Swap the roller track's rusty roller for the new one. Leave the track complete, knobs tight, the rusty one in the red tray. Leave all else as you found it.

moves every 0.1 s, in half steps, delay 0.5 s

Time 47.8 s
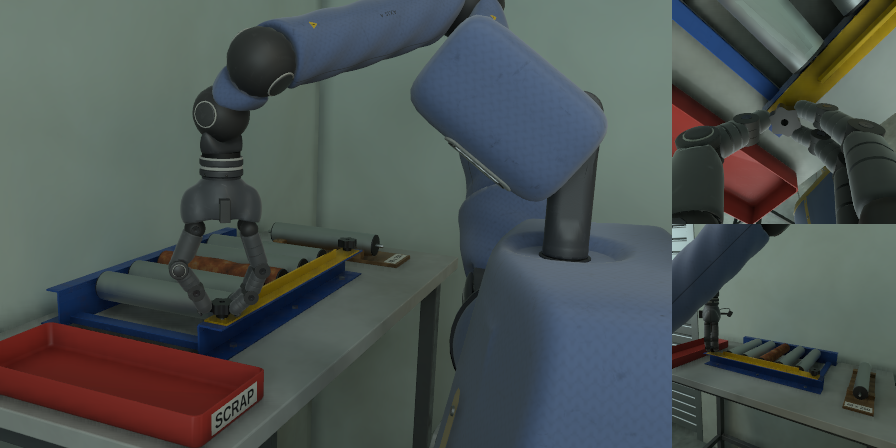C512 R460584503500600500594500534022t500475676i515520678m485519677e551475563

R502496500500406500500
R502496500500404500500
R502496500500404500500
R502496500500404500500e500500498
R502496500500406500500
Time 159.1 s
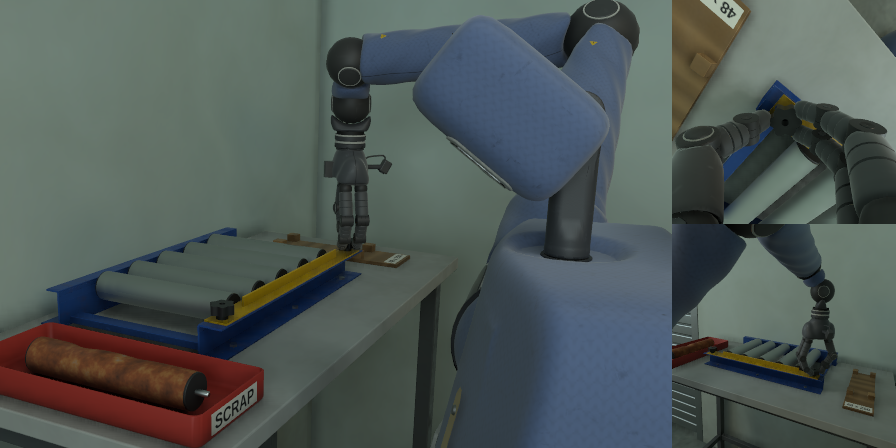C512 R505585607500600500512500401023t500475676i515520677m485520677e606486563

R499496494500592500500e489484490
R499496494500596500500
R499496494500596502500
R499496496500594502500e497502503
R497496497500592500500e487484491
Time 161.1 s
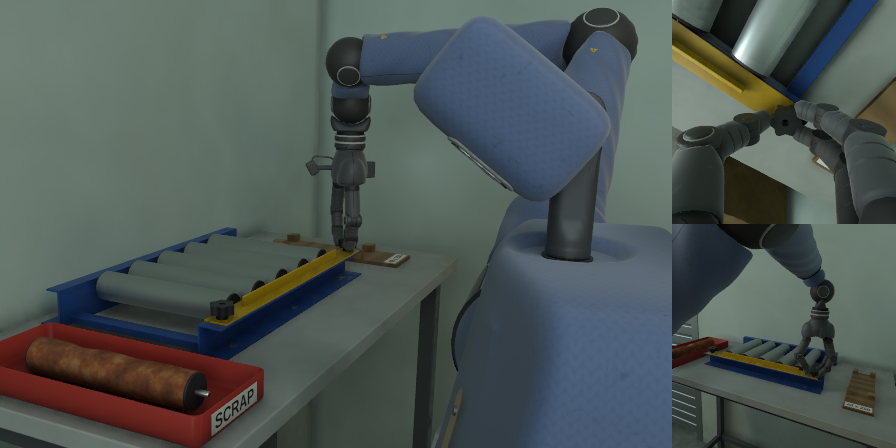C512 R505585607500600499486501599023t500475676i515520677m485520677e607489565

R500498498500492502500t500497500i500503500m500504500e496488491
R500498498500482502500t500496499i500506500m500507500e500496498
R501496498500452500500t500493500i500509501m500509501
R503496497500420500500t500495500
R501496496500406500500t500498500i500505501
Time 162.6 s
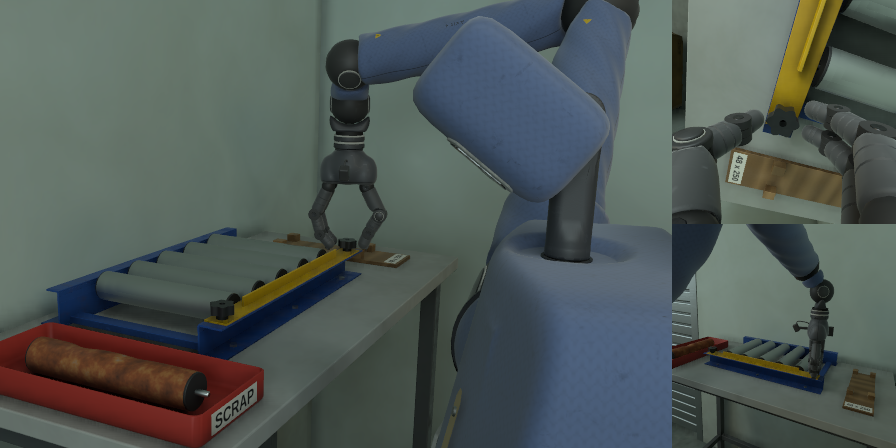C512 R505585607501600500400501509044t500466676i515533678m485532678e602476555

R501496498500400500500
R501496498500398500500
R503496497500402500500e478474477
R503496497500402502500
R501496498500404502500e489488488
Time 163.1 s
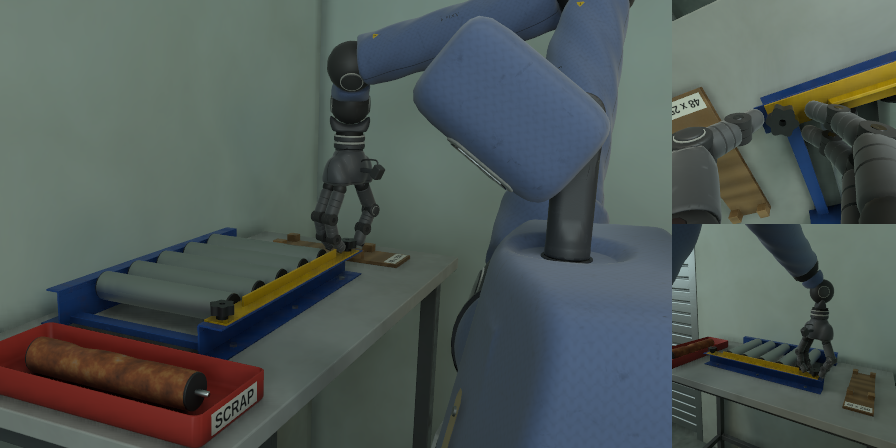C512 R505585607500600500433500426044t500466676i515533678m485532678e597469548

R501498498500404500500e494500501
R502498500500406500500e498504509
R501496498500404500500e500506508
R501496498500404500500e500504506
R501496498500422500500e498504507
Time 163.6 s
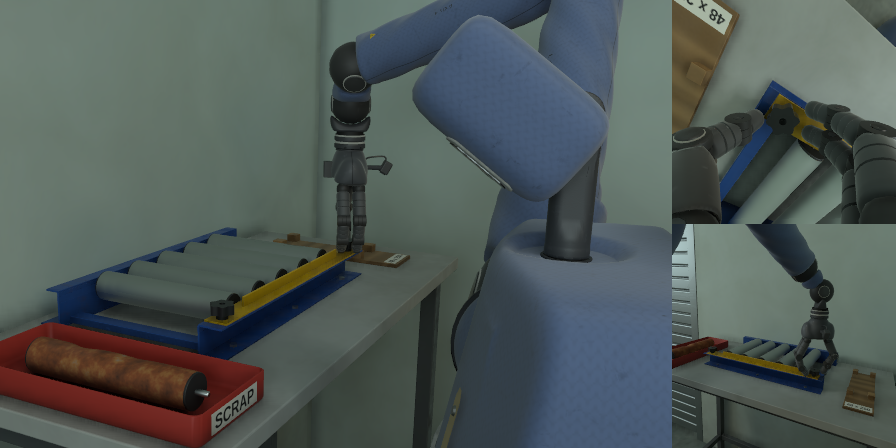C512 R505585607500600500511500401044t500466676i515533678m485532678e592461540

R501496498500460500500
hold
hold
R502496500500498500500t500503500i500497500m500497500e506512515
Rt500511500i500489500m500488500e510518522
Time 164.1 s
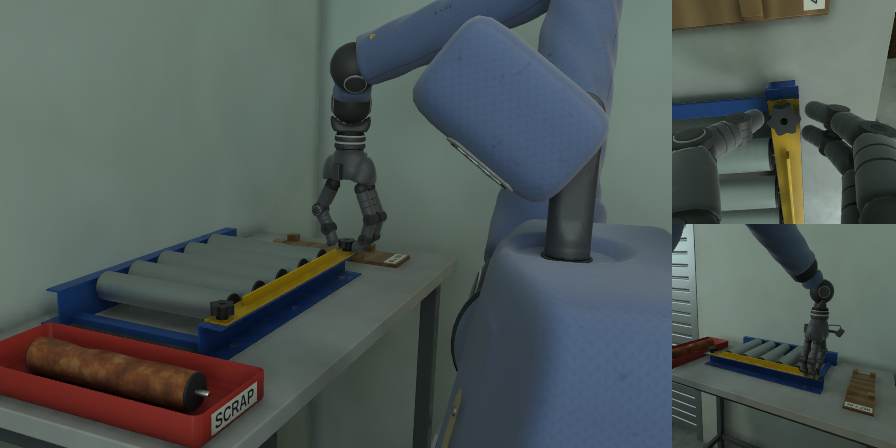C512 R505585607500600500584500446044t500466676i515533678m485532678e591461540

R502498500t500512500i500488500m500488500e512520524
R502498500500502500500t500504500i500497500m500498500e512520524
R501498498500506500500t500505498i500499499m500499499e513524526
R503498497500516500500t500513494i500494496m500493496e519530532
R503496497500540500500t500522490i500485494m500484494e522538540
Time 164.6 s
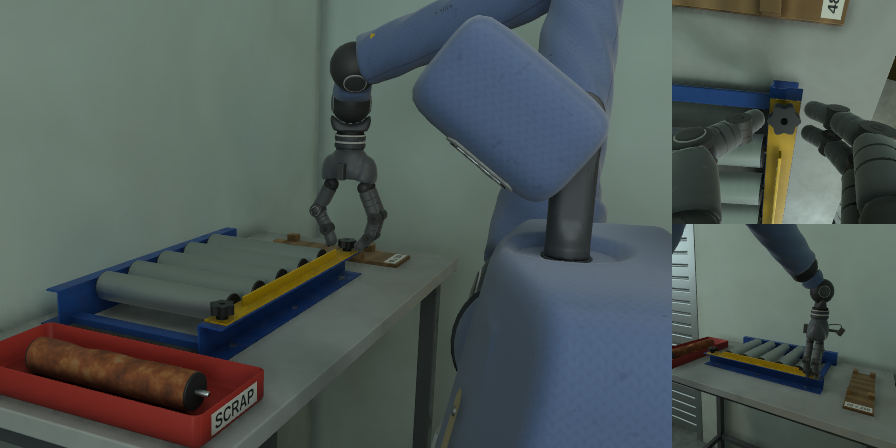C512 R505585607500600500593500463041t500468676i515531678m485531678e592461540

R503496497500564500500t500523490i500486495m500485494
R503496497502580500500t500525490i500486496m500484495
R503494497502590500500i500486496
R503494497500594500500
R503496497500596500500
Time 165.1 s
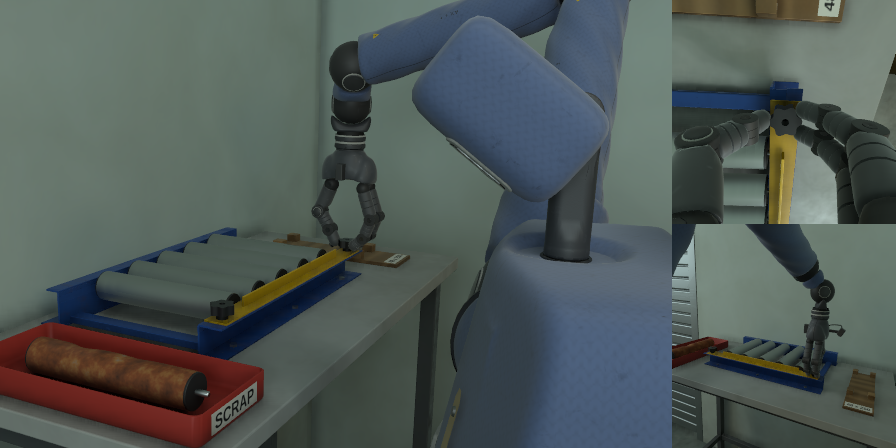C512 R505585607499600500589500455025t500474676i515521676m485522677e597467546

R501496496500594500500m500484494
R501494496500590500500
R501496496500590500500e499510511
R501496496502592500500
R501494496502594500500
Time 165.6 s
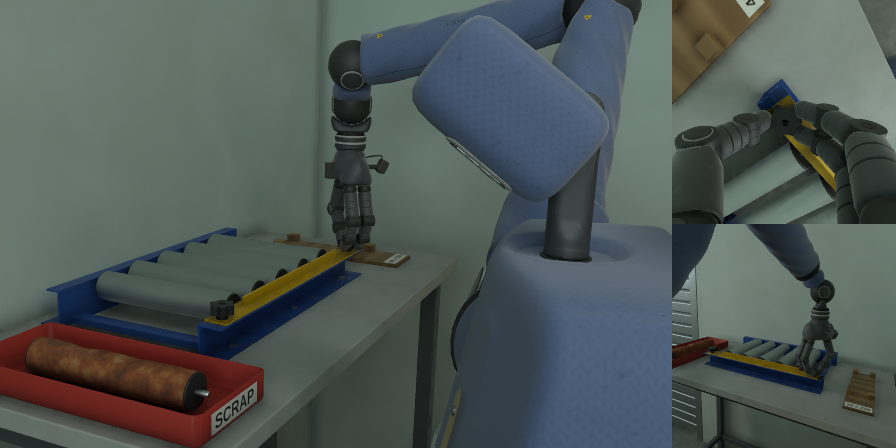C512 R505585607500600500532500405023t500475676i515520676m485521677e602475553

R501496496500596500500
R501496496500578500500
R499494496500540500500
hold
hold
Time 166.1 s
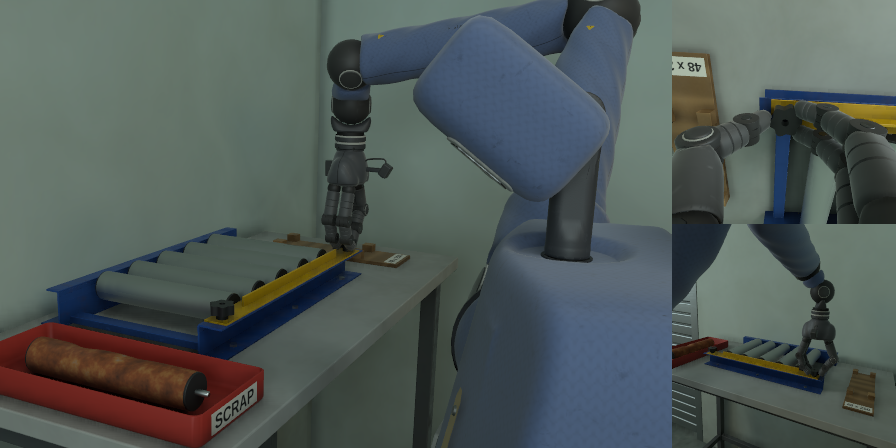C512 R506585607500600500451500413023t500475676i515520676m485521677e603479557

R499496496502540500500
R499496496502582501500e504520517
R500494498502598501500
R500496498500598500500e500520516
R498496499500594500500e491492496
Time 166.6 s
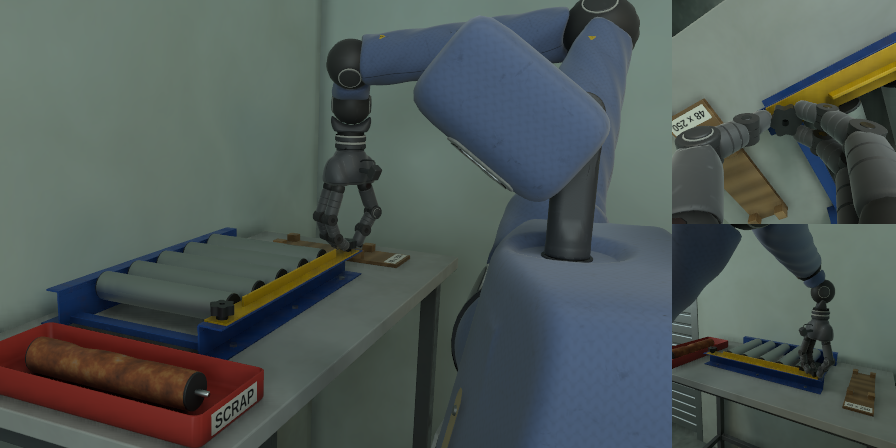C512 R506585607500600500418500443023t500475676i515520676m485521677e605484561

R498494499502592500500e492490494
R498494500502590500500
R500496502500588502500t500523490i500490496m500481493e504522517
R500496502500576502500e501502504
R500496502502546500500
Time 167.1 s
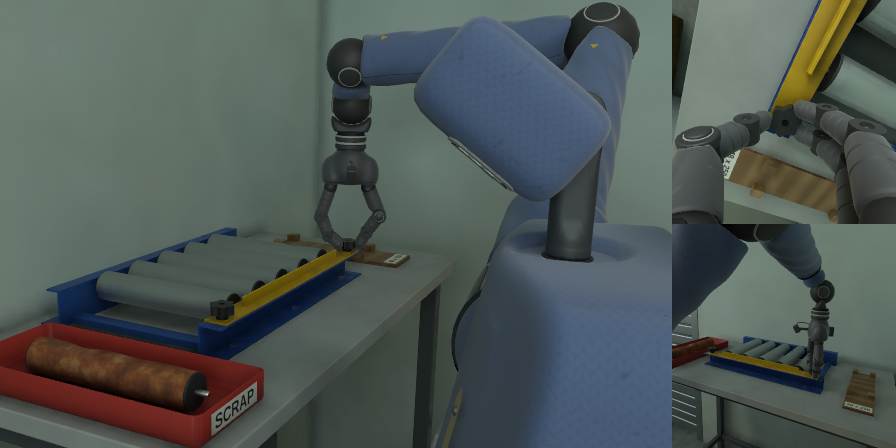C512 R506585607500600500400500504022t500475676i515519676m485521677e606487564

hold
hold
R503494503t500520492i500494498m500482494e499494494
Rt500508497i500497499m500492498e495484487
Rt500499500i500501500m500501500e494480483
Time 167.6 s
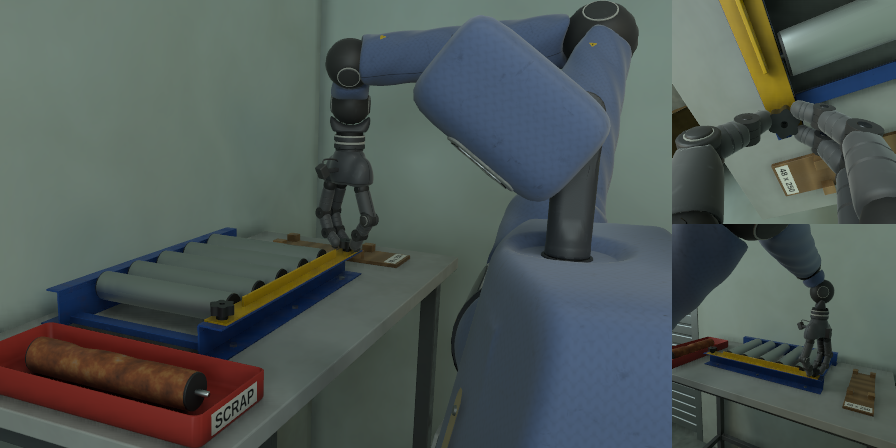C512 R505585607500600499434501575021t500476676i515516676m485523677e606487563

R505492503t500498500i500502500m500502500e494482485
R505488503t500498500i500504500m500503500e495484487
R504480499t500498500i500504500m500504500e496490493
R497466497500500502500t500490500i500515500m500510500e494486491
R489452490500496502500t500481500i500525500m500518500
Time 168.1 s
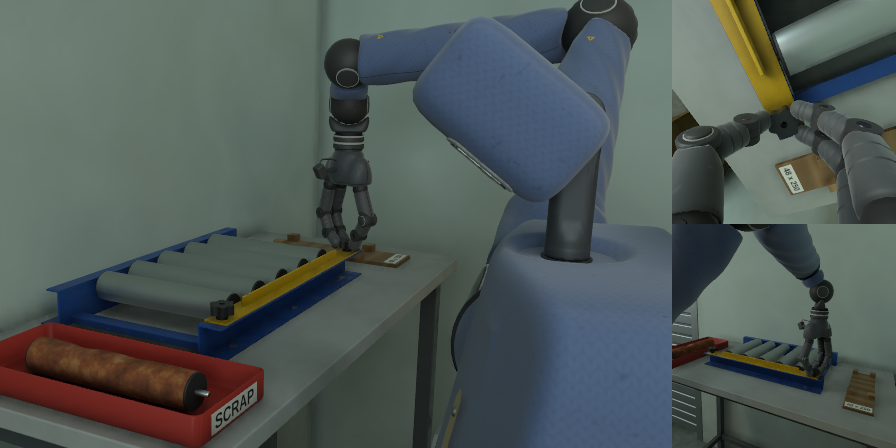C512 R505585607501600500436501577022t500475676i515516676m485523678e604484561

R474438480500492500500t500481500i500525501m500519500
R460430471500488500500i500515501
R450428465500486500500
R447426462500486500500
R447428464500484500500
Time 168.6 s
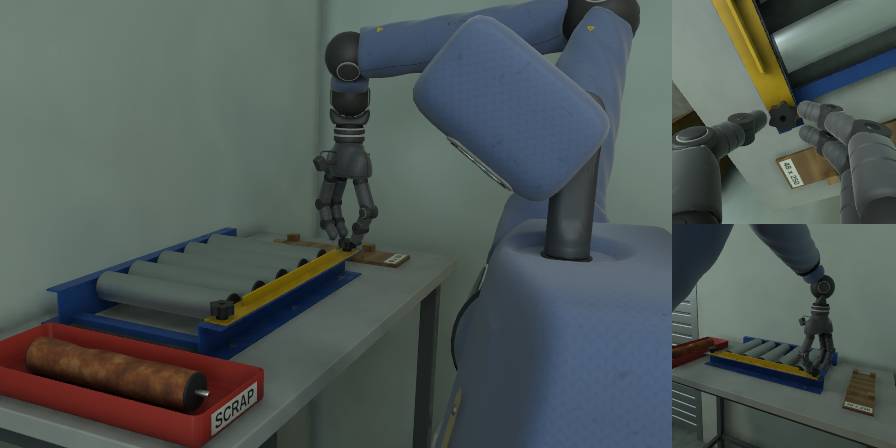C512 R505581607500600500437500577035t500469676i515524676m485529678e603479558

R452432467498486500500e451462469
R464448474498490500500
R479466481500492500500
R491484490
hold
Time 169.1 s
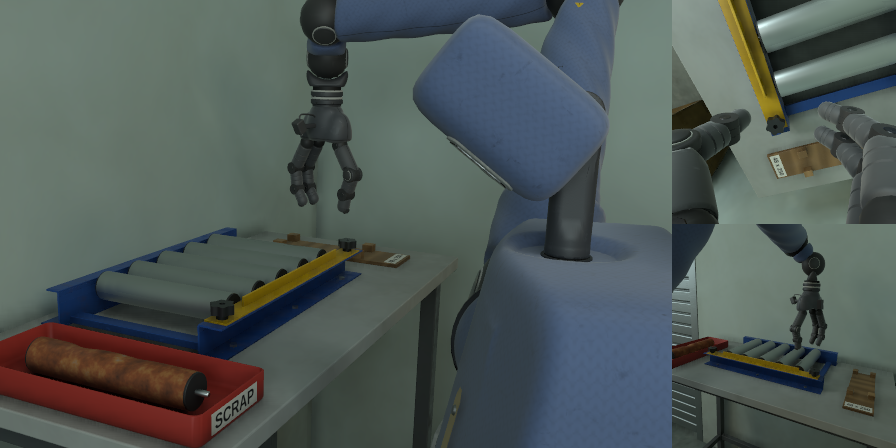C512 R492562599500600500428500569074t500451676i515547678m485548678e594469551

R502496500
hold
hold
hold
hold
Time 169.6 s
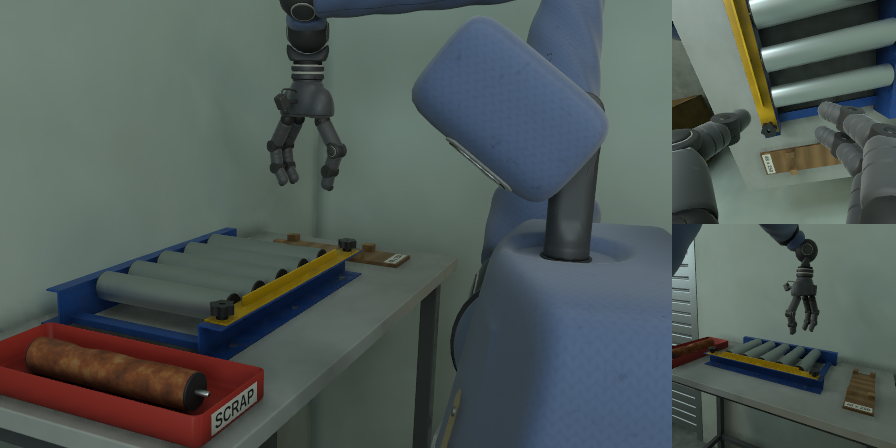C512 R485552594501600500423501563074t500451676i515548678m485548678e586462544

hold
hold
hold
hold
hold
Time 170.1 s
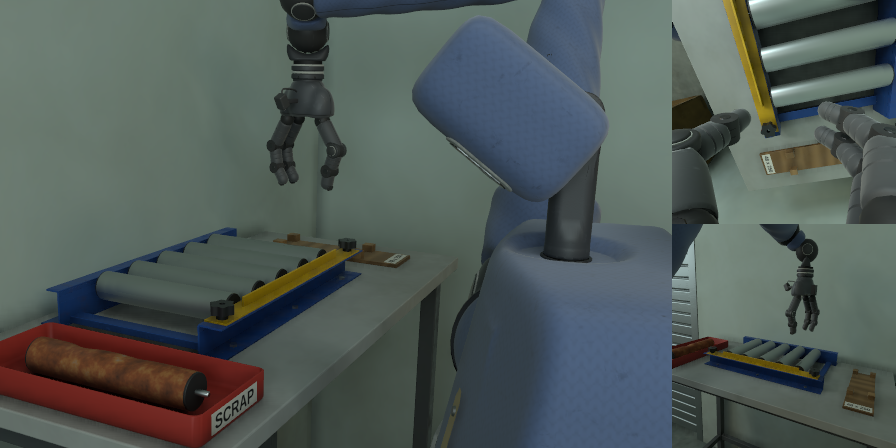C512 R485552594501600500423500563074t500451676i515548678m485548678e586462544

hold
hold
hold
hold
hold
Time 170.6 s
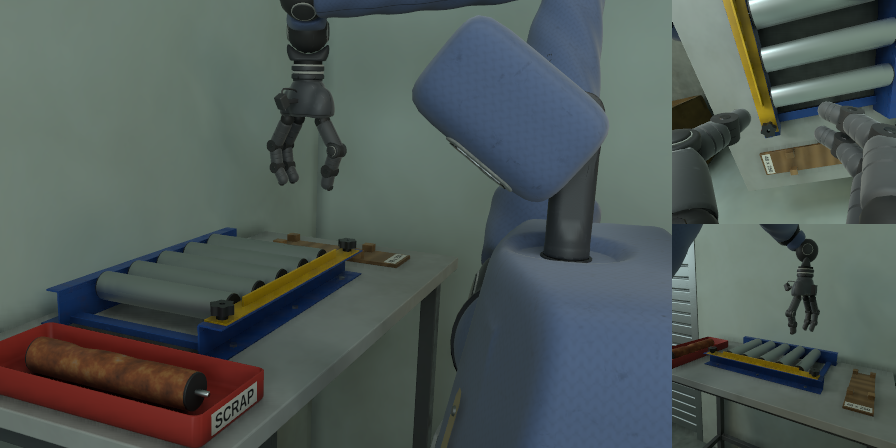C512 R485552594501600500423500564074t500451676i515548678m485548678e586462544

done
